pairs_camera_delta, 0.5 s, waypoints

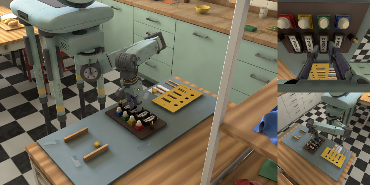R -10 60 1243, 16 74 65, -68 -39 62, 29. Base. Camera 770, 1 -85 -53

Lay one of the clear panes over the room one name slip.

position x=+0 y=-7 z=-4 rotation rx=+0.1 ry=+0.0 rz=+0.0 grip=-3 | base forward=+0 left=+0 turn_left=+0.0
